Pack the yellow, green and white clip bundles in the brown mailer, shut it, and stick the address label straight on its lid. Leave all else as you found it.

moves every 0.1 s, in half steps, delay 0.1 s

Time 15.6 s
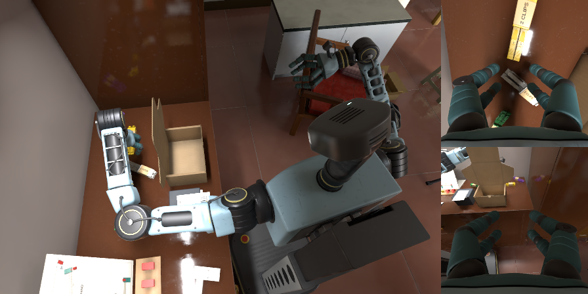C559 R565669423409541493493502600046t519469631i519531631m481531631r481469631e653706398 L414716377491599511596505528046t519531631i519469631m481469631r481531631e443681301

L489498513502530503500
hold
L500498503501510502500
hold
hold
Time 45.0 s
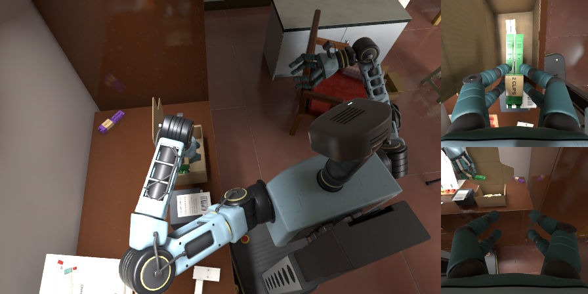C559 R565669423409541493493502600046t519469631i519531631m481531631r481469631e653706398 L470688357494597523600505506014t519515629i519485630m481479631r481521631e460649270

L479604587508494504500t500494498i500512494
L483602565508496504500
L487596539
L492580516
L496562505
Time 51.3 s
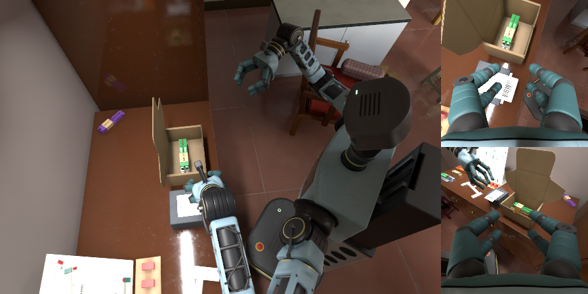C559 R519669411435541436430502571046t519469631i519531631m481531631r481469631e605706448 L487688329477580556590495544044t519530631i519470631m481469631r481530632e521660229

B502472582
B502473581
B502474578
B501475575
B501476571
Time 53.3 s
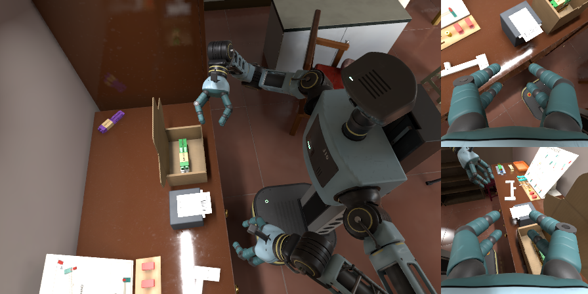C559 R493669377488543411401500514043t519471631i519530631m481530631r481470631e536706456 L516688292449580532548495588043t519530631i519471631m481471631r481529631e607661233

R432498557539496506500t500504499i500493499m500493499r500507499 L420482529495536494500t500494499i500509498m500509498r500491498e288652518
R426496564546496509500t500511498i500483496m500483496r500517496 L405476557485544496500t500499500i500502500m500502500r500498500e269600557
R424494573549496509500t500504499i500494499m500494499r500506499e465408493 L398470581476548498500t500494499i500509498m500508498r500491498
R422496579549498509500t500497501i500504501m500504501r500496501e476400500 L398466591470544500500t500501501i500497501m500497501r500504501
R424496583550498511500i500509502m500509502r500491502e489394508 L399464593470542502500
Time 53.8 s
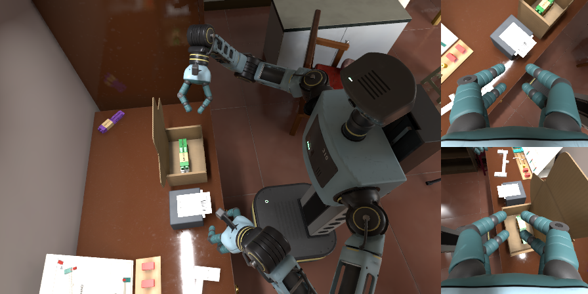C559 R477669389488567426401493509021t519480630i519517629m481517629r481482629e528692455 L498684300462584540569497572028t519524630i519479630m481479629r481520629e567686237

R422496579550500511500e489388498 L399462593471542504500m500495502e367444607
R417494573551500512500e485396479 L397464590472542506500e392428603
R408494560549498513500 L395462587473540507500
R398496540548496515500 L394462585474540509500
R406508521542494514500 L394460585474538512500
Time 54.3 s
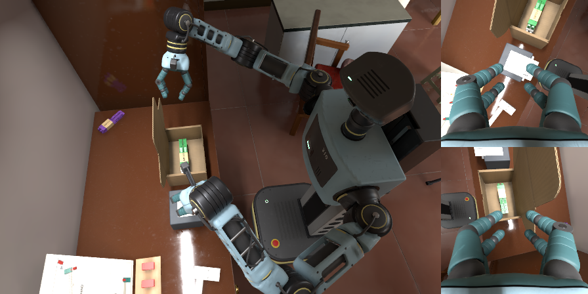C559 R459669405484587453401483503036t519474631i519526631m481526631r481474631e525671453 L476677319473591532588510547035t519526631i519475631m481474631r481525631e539676259

R424526508537494513500 L394460585475538513500
R451530504525496511500 L407474576478534514500
R474520502 L424494563482528513500
L449508539487518512500
hold
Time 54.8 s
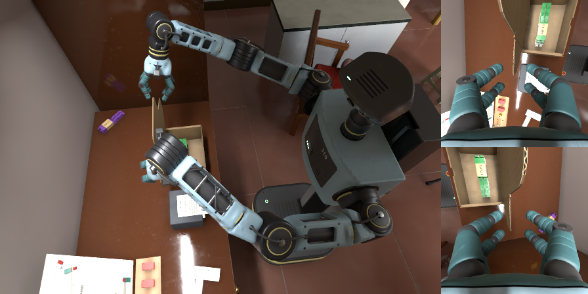C559 R446673407480593470403477495036t519474631i519526631m481526631r481474631e520662441 L457673335475594525596520521035t519526631i519475631m481474631r481526631e529660288

R504500495 L490502503
hold
hold
L503498498
hold
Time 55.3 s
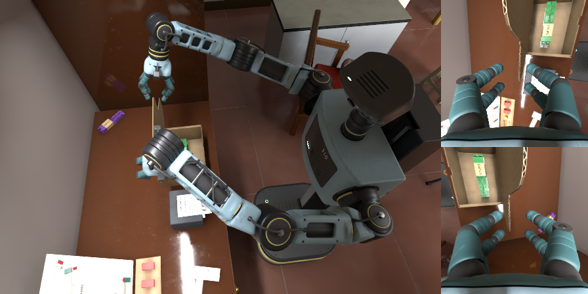C559 R446674407479593471403477495036t519474631i519526631m481526631r481474631e520663441 L454674336473593523596523518035t519526631i519475631m481474631r481526631e529659292

hold
R502498496
R504498495
hold
hold
hold
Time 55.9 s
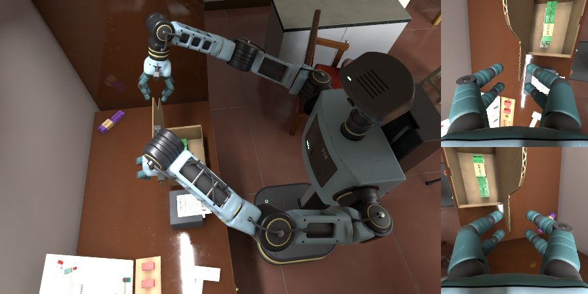C559 R446674407479593471403477495036t519474631i519526631m481526631r481474631e520662440 L454674336473593523595523518035t519526631i519475631m481474631r481526631e529659292

R506520498t500507500i500493500m500493500r500507500 L505520506t500493500i500506500m500507500r500494500
R508540494t500512500i500488500m500488500r500512500 L505540514500502500500t500488500i500511500m500512500r500489500
R509554491t500512500 L504554519t500488500i500511500m500512500r500489500
R508556487500502500500t500503500i500497500m500497500r500503500 L503554518502500499500t500497500i500505500m500505500r500495500
R511546487499508498500t500504498i500493498m500493498r500507498 L508546514502492499500t500496499i500506499m500507498r500494499
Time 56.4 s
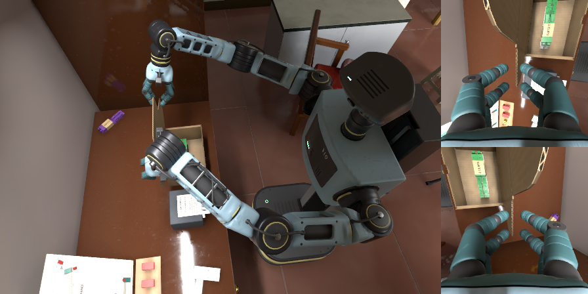C559 R446680406479593471403477495015t519485631i519516631m481516631r481484631e521666443 L454680339473593523596524518015t519515631i519484631m481484631r481516631e528663291

R513534488499518496500t500503500i500496500m500496500r500504500 L511534512502482496500t500497500i500504500m500504500r500496500
R519518491497530492500t500504499i500495499m500495499r500505499 L516520508504470492500t500496499i500503499m500504499r500497499e501506494
R522508494497540490500t500506498i500492497m500492497r500508497 L520508507506460491500t500494498i500508497m500508497r500492497e500502497
R524502495496544488500t500509496i500487494m500487494r500513494 L524502505507454490500t500491496i500513494m500514494r500487494
R524500495496546488500m500488495 L525500507506452488500r500488495
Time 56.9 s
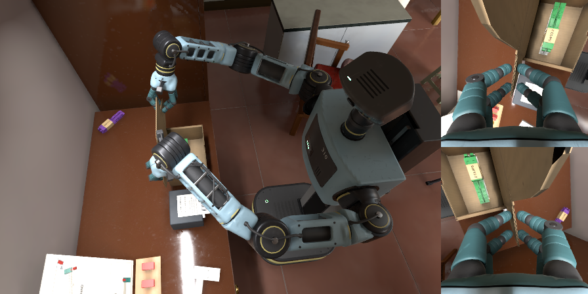C559 R449686404478594474403481513004t519489630i519509629m481511630r481491629e522671447 L456686341473594521592519535005t519511630i519490629m481490630r481510629e528667289

R524500492495548486500i500493497r500507497 L522500506506452488500i500508497r500492497
R524500492495548486500t500506498r500505498 L521500509508452487500i500506498m500510496r500494498
R523500491494548485500 L521500512509454489500i500505498
R523500491494546485500 L521502512511454487500
R523502488493546483500 L519502513512454486500
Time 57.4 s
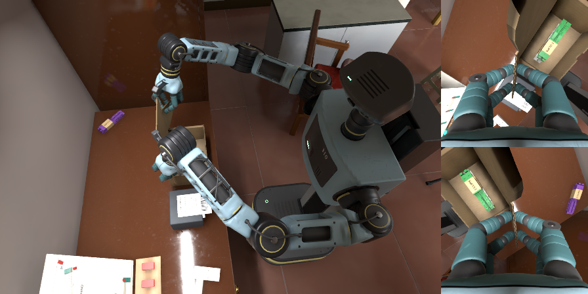C559 R453686403479595478412491546000t518491629i519506628m481509629r481494628e522672449 L460686343474595516575509565000t519509629i519494628m481492629r481506628e528667290

R522502486493546483500e499490498 L519502513511454485500
R519502486491546481500e503490500 L518502514513454483500
R519504486491544481500 L516504515514454485500
R517504485489544481500r500507497 L515504517515456484500
R517504485489544481500 L513504515515456484500t500495499m500508497
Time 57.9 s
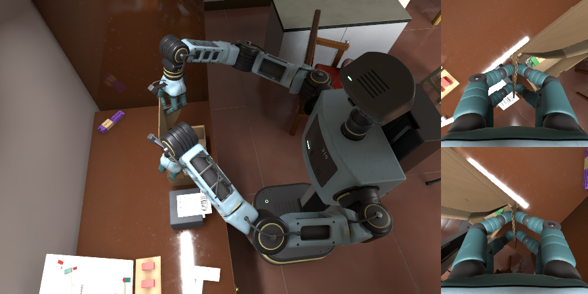C559 R457687401484596479431504573000t519492629i519506628m481508629r481493628e523671449 L464687345479596517550496587000t519508629i519494628m481492629r481507629e527668292

R515506484489542481500e499490498 L513506515515458484500
R515506484490540480500 L512506513514460485500r500492496
R514506485493534483500 L511506512512466486500t500497499i500504499r500493497
R511506487493526488500 L509506509509472489500t500498499i500502500m500505498r500496498
R507504492496516491500 L506506505507484492500t500499500i500500501m500504499r500498499
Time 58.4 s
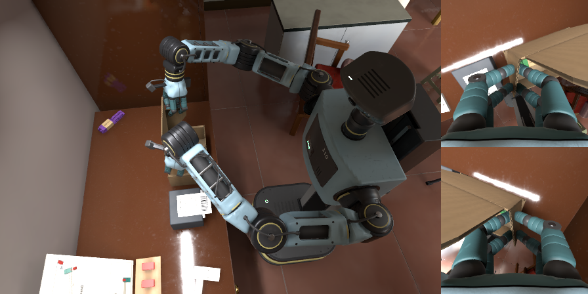C559 R460687399488596476455517588000t519492629i519506627m481508629r481493629e523670449 L466687348483596521524483596000t519508630i519494628m481492630r481507629e527670293

L504504502504492495500t499500500i500499501m500502499r500499499
Rt500504499m500492497r500509496
R502502496 Lt500501500i500499500m500501499r500500499
Li500499501m500499500
Lm500501500
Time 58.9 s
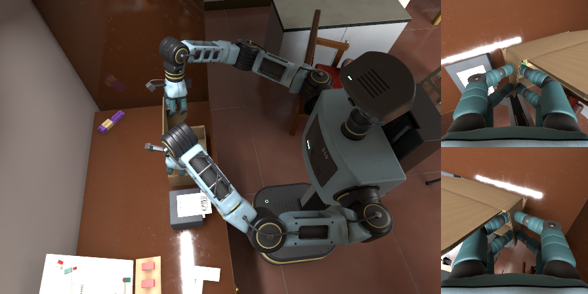C559 R461687399490596475462520590000t519492629i519506627m481509629r481493629e523670449 L466688349485596522516480597002t519510630i519492629m481491630r481508629e527671293

R504502495497504500500t500507497i500491497m500488494r500512493 L503500500501496502500t500496498i500505498m500508497r500495498e502496493
R506504491496512501500m500487494 L505500504505488504500t500491496i500512494m500514493r500489495
R509504489491522501500r500513493 L506502508509476506500t500491496i500514493m500516492r500487495
R512506486487532502500i500491496 L508502511515466507500
R514508485482538503500 L511504515516460508500r500488494
R515510484481540504500 L513506515517460510500
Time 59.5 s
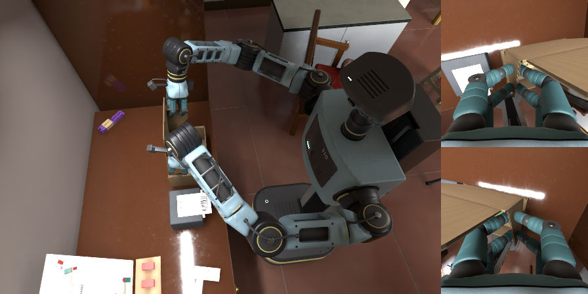C559 R461687398487595473469522593000t519492629i519506627m481508629r481494628e524672452 L467688350481595524509478597000t519507629i519492629m481492629r481507628e527672290

R519514486483534510500 L517510513515466514500
R523518491487524519500 L523514511509476523500
R528524494491512529500 L528520507502488530500
R532532499494502536500 L534528505497498537500
R534538502498496541500 L535534504492504540500
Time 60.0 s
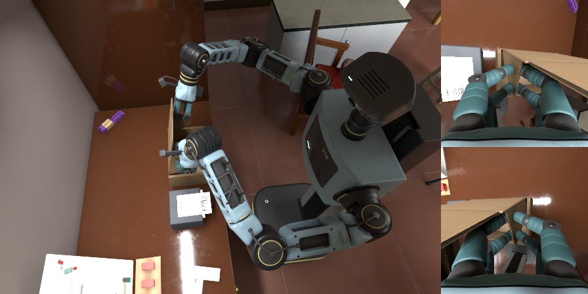C559 R465689396468589467490532594000t519492629i519505627m481508629r481494629e531676461 L470690353462589525488468594000t519507629i519492629m481492629r481507629e528679284

R534542502501492542500i500492498r500514492 L534536502489506543500
R532544504505490544500 L533538501487508544500
R530546503505490544500 L530540500485508543500
R527546503507492544500 L528542502483508542500i500512494m500514493r500487493e517542475
R524548502506494542500t500508496i500494498 L526542501483506542500e517550485
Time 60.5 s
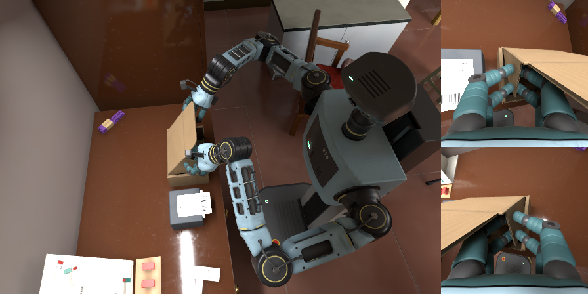C559 R471696397443575466478526594000t519491629i519505627m481508629r481494629e545681474 L476697353437575521500474596000t519507629i519493628m481492629r481507629e532686275

R521544502507494537500 L523538501484506536500e516552491
R518538501505494531500 L517532500487504529500e515550497
R514528499505496521500 L512522499491502521500
R509520499 L507512500
R503508498503498500500m500489495r500515491 L503500500498502501500
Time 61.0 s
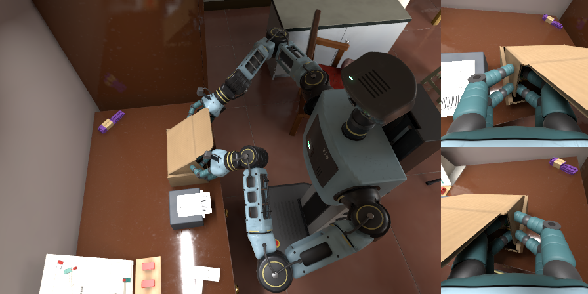C559 R474703398426558466469516594000t519492629i519506627m481508629r481493629e557681480 L480704353420558516509485598000t519507629i519493628m481492629r481507629e535695272

R498496497503496488500 L497490500502502489500i500511495e499514513
R492484499502496476500 L492478499504504478500e495510521
R486474498502494466500 L485470496505504466500
R483470497503494460500 L482464496506504461500
R482468496504494458500 L479462495508504460500r500486492
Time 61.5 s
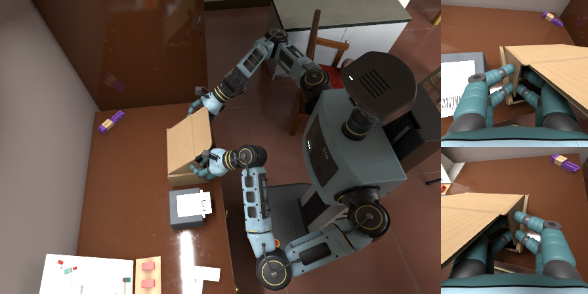C559 R474701398431563466470517594000t519492629i519506627m481508629r481493629e554681479 L479702353425564518509483598000t519507629i519493628m481492629r481507629e534697275

R482472496503494463500t500507498r500516490 L483466497508504464500
R486478495502494469500 L486474498507502472500
R492486496502496479500 L492482499504502482500
Li500510496
hold
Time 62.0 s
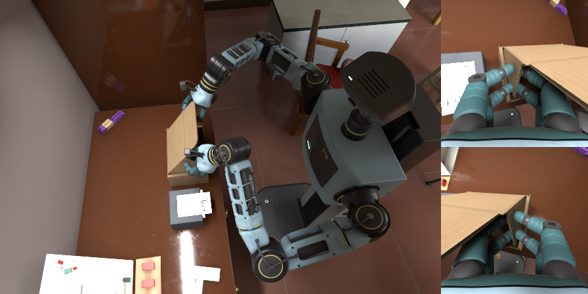C559 R471696398447577465472523593000t519492629i519506627m481508629r481493629e544680473 L476696352441578522506477597000t519507629i519493628m481492629r481507628e531693280

hold
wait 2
R502498499500500500500
hold
R502500499
L502500499
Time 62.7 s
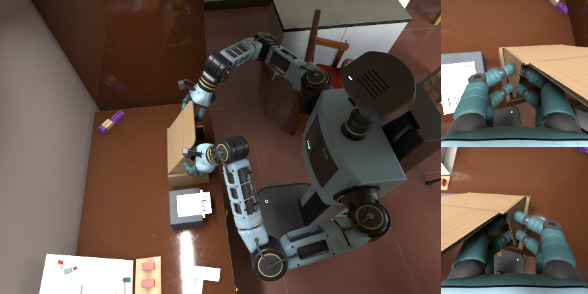C559 R470695398449579465473524593000t519492629i519506627m481508629r481493629e543680472 L476696352443579523506477597000t519507629i519493628m481492629r481507628e531692280

R502498499500500500500
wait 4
Rt500504498i500496499m500494497r500509495 Lt500497499i500505498m500507497r500492496
Rt500499500i500500499m500501500r500501500 Lt500499500i500499500m500500501r500500501
Rt500498500i500502500m500502500r500498500 Lt500502500i500498500m500498500r500502500
Rt500496500i500504500m500504500r500496500 Lt500504500i500496500m500496500r500504500
Rt500489501i500512502m500511501r500488501
Rt500476501i500530502m500526501r500474501
